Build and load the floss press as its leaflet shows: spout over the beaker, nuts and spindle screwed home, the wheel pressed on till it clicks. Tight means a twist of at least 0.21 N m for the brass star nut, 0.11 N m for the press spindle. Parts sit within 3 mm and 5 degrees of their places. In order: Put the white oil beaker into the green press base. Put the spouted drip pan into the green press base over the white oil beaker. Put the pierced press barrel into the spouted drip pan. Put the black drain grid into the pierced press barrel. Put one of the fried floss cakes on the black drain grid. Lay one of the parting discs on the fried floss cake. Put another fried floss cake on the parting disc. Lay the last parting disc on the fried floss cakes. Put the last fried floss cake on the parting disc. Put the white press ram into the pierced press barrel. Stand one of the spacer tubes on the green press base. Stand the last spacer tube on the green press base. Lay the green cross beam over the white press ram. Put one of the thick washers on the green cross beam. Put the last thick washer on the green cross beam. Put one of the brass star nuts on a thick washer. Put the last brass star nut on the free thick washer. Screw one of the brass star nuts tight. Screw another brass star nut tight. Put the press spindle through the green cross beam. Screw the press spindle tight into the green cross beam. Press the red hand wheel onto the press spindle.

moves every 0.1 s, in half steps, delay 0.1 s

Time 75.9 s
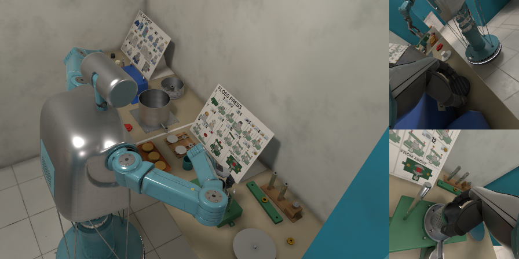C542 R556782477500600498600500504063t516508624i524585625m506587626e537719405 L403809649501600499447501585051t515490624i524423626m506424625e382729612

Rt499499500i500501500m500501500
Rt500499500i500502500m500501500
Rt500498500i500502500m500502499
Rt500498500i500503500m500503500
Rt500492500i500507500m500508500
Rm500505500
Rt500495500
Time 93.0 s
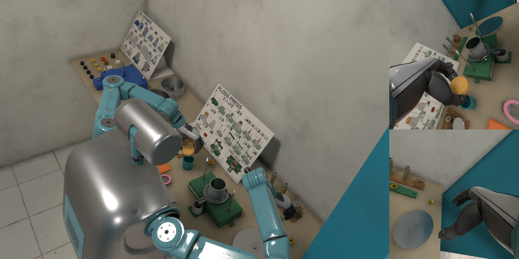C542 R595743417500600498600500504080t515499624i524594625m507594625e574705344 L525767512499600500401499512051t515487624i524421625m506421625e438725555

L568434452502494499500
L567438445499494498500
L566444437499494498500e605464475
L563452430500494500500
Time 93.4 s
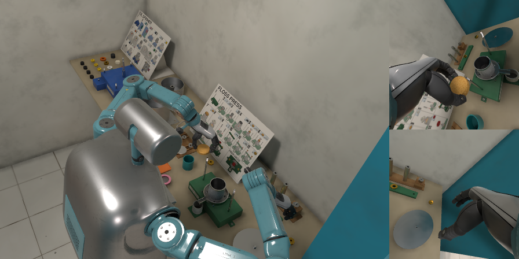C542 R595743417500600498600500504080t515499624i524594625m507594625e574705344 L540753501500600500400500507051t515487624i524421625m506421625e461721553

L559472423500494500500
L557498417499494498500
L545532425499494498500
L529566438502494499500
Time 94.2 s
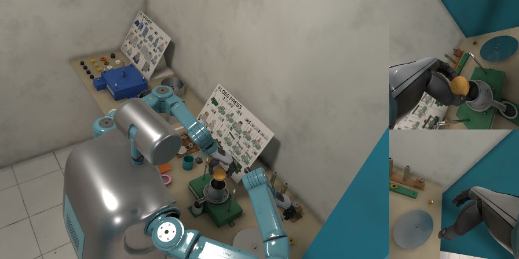C542 R595743417500600498600500504080t515499624i524594625m507594625e574705344 L555765477500600500400500498051t515487624i524421625m506421625e491722538

L499520498
L500508500
hold
hold
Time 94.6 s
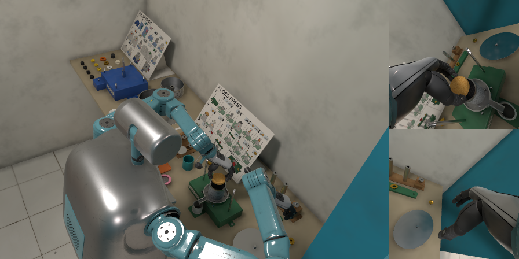C542 R595743417500600498600500504080t515499624i524594625m507594625e574705344 L555769476500600500400500496051t515487624i524421625m506421625e492725538

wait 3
Lt502488499
hold
hold
L503506501
L503510503
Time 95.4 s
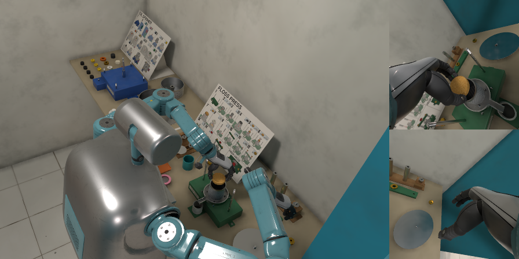C542 R595743417500600498600500504080t515499624i524594625m507594625e574705344 L555769476500600500400500496051t516487624i524421625m506421625e492725538

L503518501
L502522499
L500524500
L500524500
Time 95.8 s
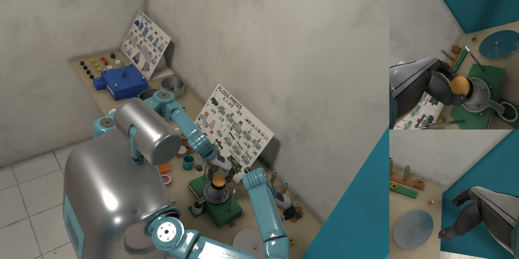C542 R595743417500600498600500504080t515499624i524594625m507594625e574705344 L556773476500600500400500496051t516487624i524421625m506421625e492728538

L500518500
L500510500
L500504500
hold
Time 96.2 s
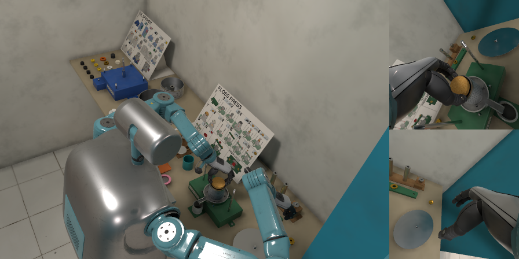C542 R595743417500600498600500504080t515499624i524594625m507594625e574705344 L556776476500600500400500496051t516487624i524421625m506421625e492730537

Lt500488499
hold
Lt500491499i500504500m500504499
Lt500497500i500501500m500501500
Lt500501500i500499500m500499500
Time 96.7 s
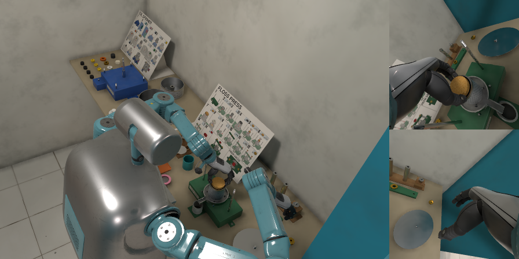C542 R595743417500600498600500504080t515499624i524594625m507594625e574705344 L556777476500600500400500496051t515487624i524421625m506421625e492730537

Lt500501500i500499500m500499500
Lt501502500i500498500m500498500
Lt501502500i500498500m500498500
Lt500505500i500494500m500494500
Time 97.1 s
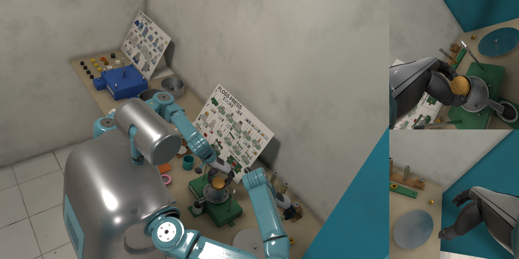C542 R595743417500600498600500504080t515499624i524594625m507594625e574705344 L556777476500600500400500496055t515489624i524420625m506420626e492730537

Lt500506500i500492500m500492500
hold
Lt500503500
L500498500
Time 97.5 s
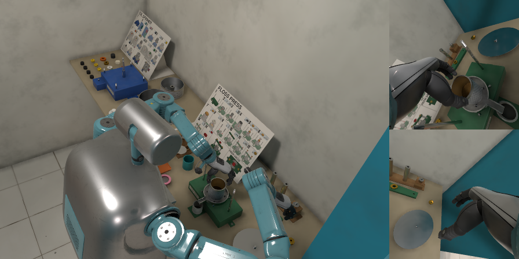C542 R595743417500600498600500504080t515499624i524594625m507594625e574705344 L556776476500600500400500496066t516494624i524413625m506413626e492730537

L500486500500502500500
L499468503500506500500
L494446511500510500500
L487434524500510500500
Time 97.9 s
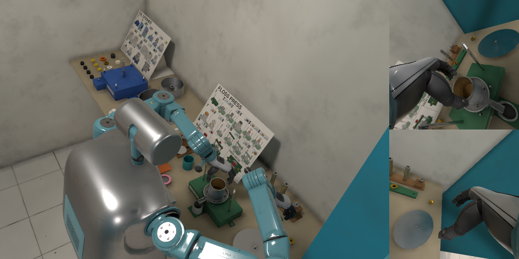C542 R595743417500600498600500504080t515499624i524594625m507594625e574705344 L556773477500600500400500498070t516496624i524411625m506411626e491728538

L474440549500510500500e447464539
L459460574500512500500e421474549
L450488588500512500500e400494552
L450510593498512501500e390510548
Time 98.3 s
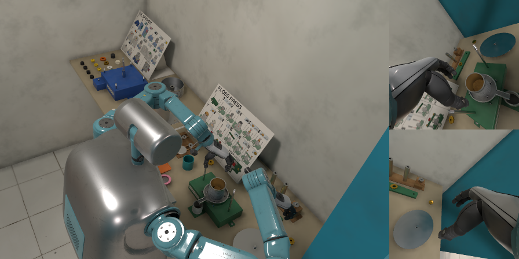C542 R595743416500600498600500504080t515499624i524594625m507594625e574705344 L551762486500600500400500506070t516496624i524411625m506411626e481722545

L451528590498510501500e391516536
L450538588500510500500e394516524
L452542588500512500500
L452546588500512500500
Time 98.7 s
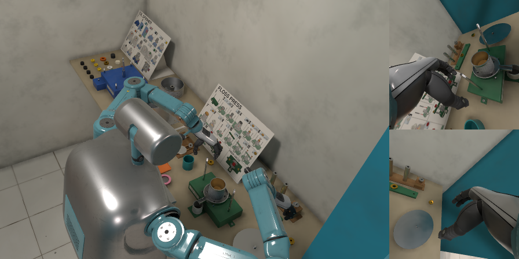C542 R595743417500600498600500504080t515499624i524594625m507594625e574705344 L541765503500600499401501513070t516496624i524411625m506411626e458724554

L453552585500510500500
L455554584500510500500
L456554582500512500500
L456556582501512502500
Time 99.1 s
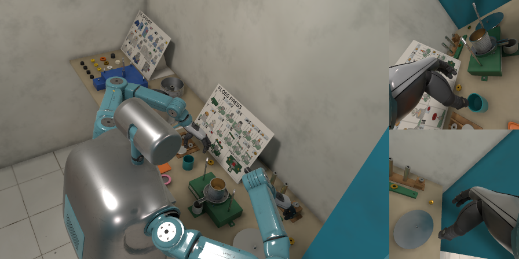C542 R595743417500600498600500504080t515499624i524594625m507594625e574705344 L531775522501600499402501522070t516496624i524411625m506411626e438727554

L457560579501512502500
L458562576502512499500
L462558567502512499500
L469550553500510500500
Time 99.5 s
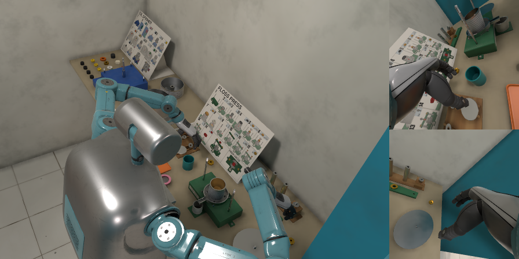C542 R595743417500600498600500504080t515499624i524594625m507594625e574705344 L521789541501600499405501531070t516496624i524411625m506411626e428728553

L483538534500510500500
L490528518502508499500
L496514506
hold
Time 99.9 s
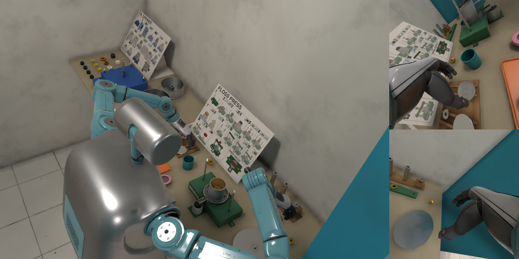C542 R595743417500600498600500504080t515499624i524594625m507594625e574704344 L517797549501600499407501537070t516496624i524411625m506411626e427730552

hold
hold
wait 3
L500510500
L501522497
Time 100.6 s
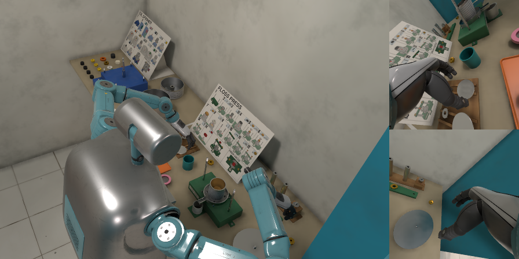C542 R595743417500600498600500504080t515499624i524594625m507594625e574704344 L517798549501600500407501538070t516496624i524411625m506411626e427731552

L500534496
L499540498e512508501
L500532500
L501518502
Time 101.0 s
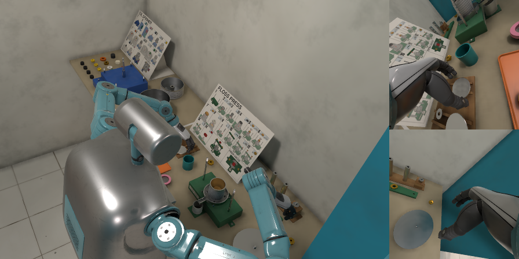C542 R595743417500600498600500504080t515499624i524594625m507594625e574704344 L517804549501600499407501538070t516496624i524411625m506411626e428732552

L500510500
hold
hold
hold
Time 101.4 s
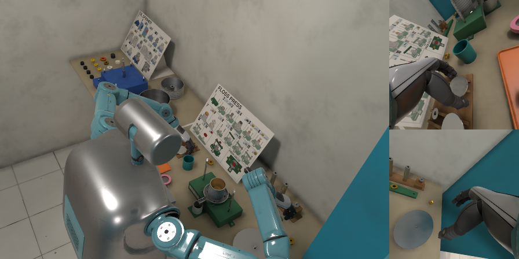C542 R595743417500600498600500504080t515499624i524594625m507594625e574704344 L517807549501600500407501538070t516496624i524411625m506411626e429733552

Lt500495500i500505500m500505500
hold
Lt500495500i500505500m500505500
Lt499496500i500505500m500505500
Lt499496500i500505500m500505500
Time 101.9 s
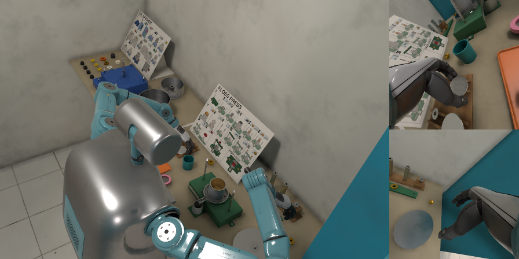C542 R595743417500600498600500504080t515499624i524594625m507594625e574704344 L517807549501600500407501538060t516491624i524416625m506416626e429733552

Lt500496500i500505500m500505500
Lt500496500i500505500m500505500
Lt500499500i500501500m500501500
Lt500495500i499501500m500502499
Lm500501499
Lt500494500i500502500m500502500
Lm500503500
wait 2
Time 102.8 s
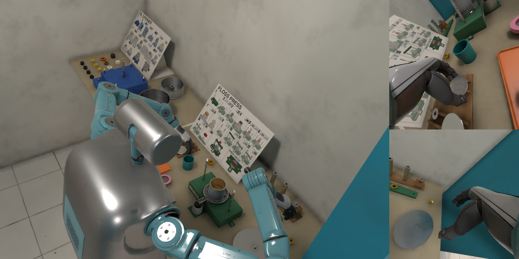C542 R595743417500600498600500504080t515499624i524594625m507594625e574704344 L517807549501600500407501538053t515489625i524420626m506421626e429733552

hold
L500498500
L500486500
L499470498
L500446496500498500500
L505426491498494501500
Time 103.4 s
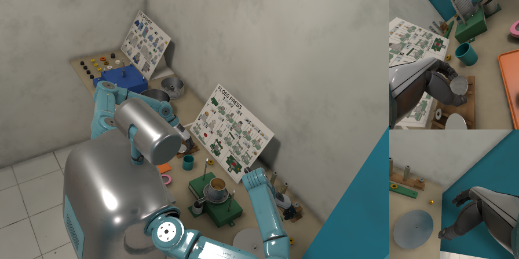C542 R595743417500600498600500504080t515499624i524594625m507594625e574704344 L517803549501600499407501538053t515489625i524420626m506421626e428732552

L514410478500492500500
L522402461500490500500
L529404447500488500500
L535412436498488501500
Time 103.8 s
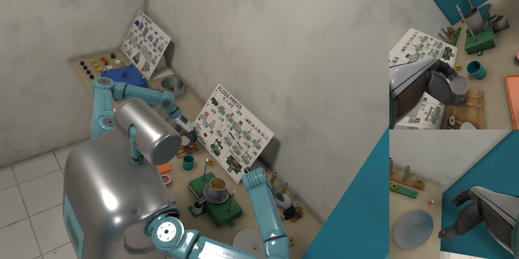C542 R595743417500600498600500504080t515499624i524594625m507594625e574704344 L520784543501600500405501532053t515489625i524420626m506421626e426727552

L540422427498490501500e540482510
L543430421500488500500
L546436418500488500500
L548442412498488501500
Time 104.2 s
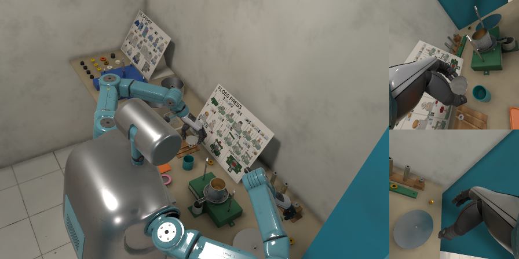C542 R595743417500600498600500504080t515499624i524594625m507594625e574705344 L528767527501600500403501523053t515489625i524420626m506421626e434724554

L549450410497490499500
L550456407499490498500
L551462404500488500500e608474486
L553470404500488500500e614470475
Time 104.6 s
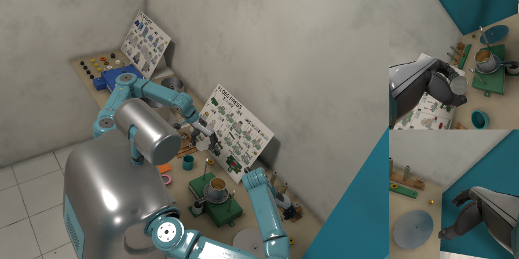C542 R595743417500600498600500504080t515499624i524594625m507594625e574705344 L539757507501600500401501516053t515489625i524420626m506421626e453721555

L555484403499488498500
L554500401499488498500
L550526407500488500500
L542550419500488500500
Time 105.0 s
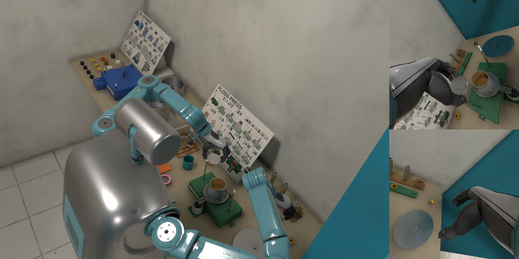C542 R595743417500600498600500504080t515499624i524594625m507594625e574705344 L550755486501600500400501507053t515489625i524420626m506421626e477716547

L528566446499490498500
L515566471499490498500e531532477
L506550489499490498500
L503532497500492500500
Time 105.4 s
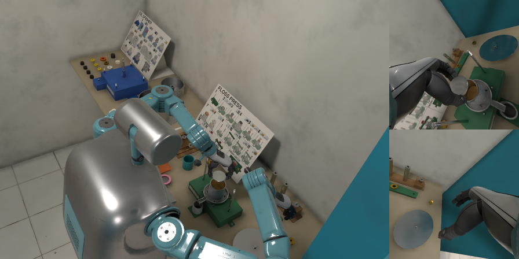C542 R595743417500600498600500504080t515499624i524594625m507594625e574705344 L555768476501600500400501498053t515489625i524420626m506421626e491722539

L500514500
hold
hold
hold
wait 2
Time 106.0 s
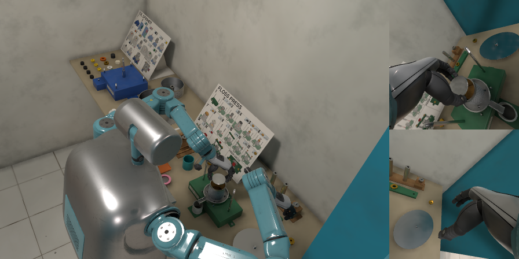C542 R595743417500600498600500504080t515499624i524594625m507594625e574705344 L555771476501600500400501496053t515489625i524420626m506421626e492724538

hold
L501508502
L503514501
L503522501
L503526501
L500522500
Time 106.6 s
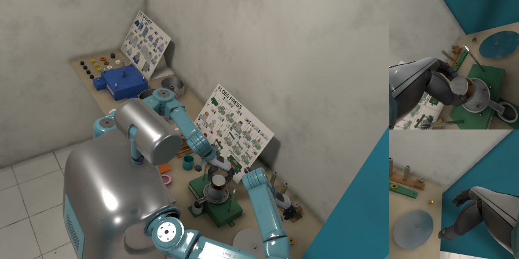C542 R595743417500600498600500504080t515499624i524594625m507594625e574705344 L556773476501600500400501496053t515489625i524420626m506421626e492726538

L500512500
L500504500
hold
hold
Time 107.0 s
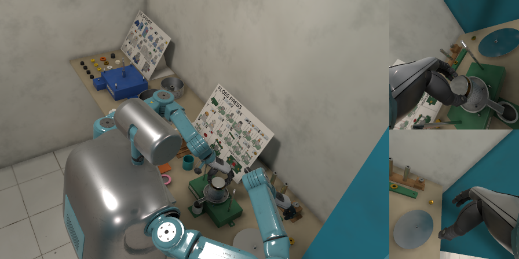C542 R595743417500600498600500504080t515499624i524594625m507594625e574705344 L556777476501600500400501496053t515489625i524420626m506421626e491728538

Lt501498500i500501500m500501500
Lt501500500i500501500m500501500
Lt500501500i500499500m500499500
Lt499502500i500498500m500498500
Lt499502500i500497500m500497500
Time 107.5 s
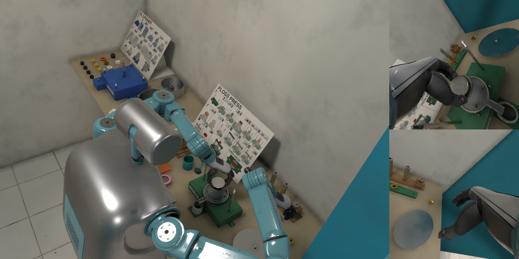C542 R595743417500600498600500504080t515499624i524594625m507594625e574705344 L556777476501600500400501496055t515490625i524420626m506420626e491728538

Lt500503500i500497500m500497500
Lt500506500i500492500m500491500
Lt500504500
hold
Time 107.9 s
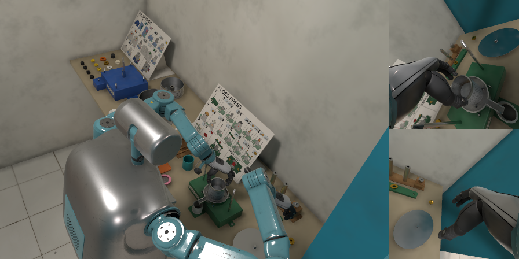C542 R595743417500600498600500504080t515499624i524594625m507594625e574705344 L556777476501600500400501496066t515495625i524413626m506413626e491728538

Lm500499500
L500492500
L499478503500502500500
L493466519500504500500
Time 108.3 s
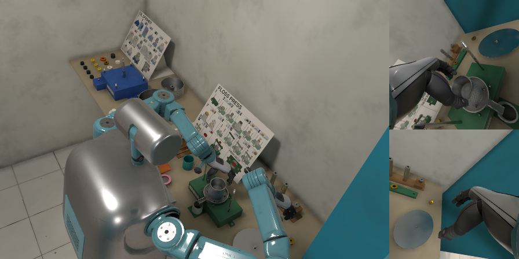C542 R595743417500600498600500504080t515499624i524594625m507594625e574705344 L556775476501600500400501496070t515496625i524411626m506411626e491728538

L482462543500506500500
L467472568500506500500e431476547
L453488585500508500500
L441504593500508500500
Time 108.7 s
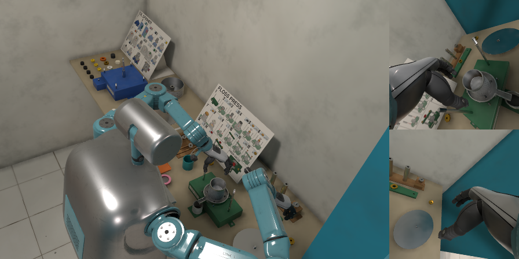C542 R595743417500600498600500504080t515499624i524594625m507594625e574705344 L551769487502600500400502500070t515496625i524411626m506411626e483723544

L436516591499506503500
L431524586499506503500
L427528581501506502500
L422530575501506502500e377500510
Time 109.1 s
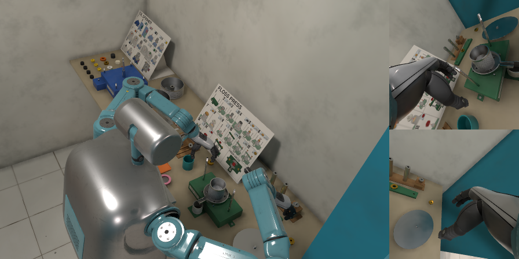C542 R595743417500600498600500504080t515499624i524594625m507594625e574705344 L537772506501600499400501505070t515496625i524411626m506411626e459725554

L419532569500508500500e377496499
L415536565500508500500e379494489
L413540559501506502500
L410538554501506502500
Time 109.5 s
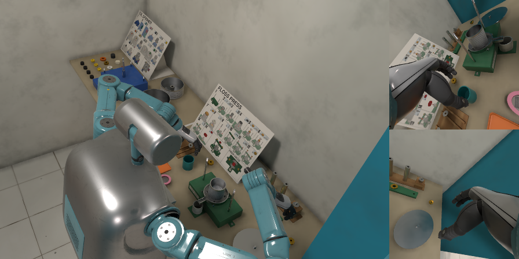C542 R595744417500600498600500504080t515499624i524594625m507594625e574705344 L520780521501600500401501511070t515496625i524411626m506411626e432724554

L408540548501506502500
L405542543500506500500
L405546537498508501500
L410544530499508503500
